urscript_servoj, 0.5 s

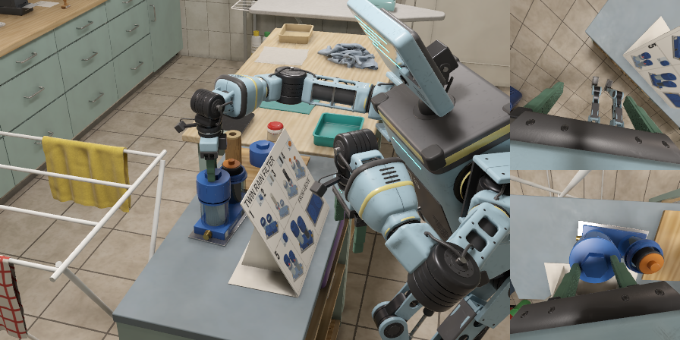R joints 122 32 -88 68 -87 97 -131, 620 -247 1006, -1 0 -100, -23 -97 0, 55. L joints 117 46 -63 124 107 -112 81, 383 199 1082, 0 0 -100, 0 -100 0, 110. Torso joints 414. Base. Camera 802 1201 1876, -18 -84 -51, -98 21 -1
servoj([2.1249, 0.5591, -1.5347, 1.1830, -1.5147, 1.6925, -2.2802]) # right
rq_move(127) # right
servoj([2.0507, 0.8043, -1.1077, 2.1582, 1.8685, -1.9544, 1.4173]) # left
rq_move(0) # left
set_torso([0.414])
set_base([0.000, 0.000, 0.0000])

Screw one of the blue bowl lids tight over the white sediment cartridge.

servoj([2.1221, 0.5600, -1.5286, 1.1853, -1.5197, 1.6947, -2.4528]) # right
rq_move(192) # right
set_base([0.000, 0.000, 0.0002])
